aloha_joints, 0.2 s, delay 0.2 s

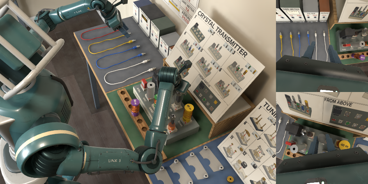R joints 63 16 -47 86 -135 88 18, 601 -46 196, 47 26 -84, 50 -87 1, 25. L joints 62 64 -41 108 -106 86 19, 518 326 261, 52 -13 -84, -27 -96 -1, 44. Torso joints 366. Base. Camera 118 -671 1080, 27 59 -76, 91 -42 0
[1.089, 1.123, -0.713, 1.882, -1.857, 1.500, 0.340, 0.40, 1.094, 0.273, -0.817, 1.503, -2.354, 1.544, 0.322, 0.22, 0.366, 0.000, 0.000, 0.000]

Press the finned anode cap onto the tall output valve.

[1.094, 1.120, -0.713, 1.878, -1.856, 1.505, 0.339, 0.40, 1.108, 0.263, -0.824, 1.476, -2.335, 1.569, 0.317, 0.01, 0.365, 0.000, 0.000, 0.000]
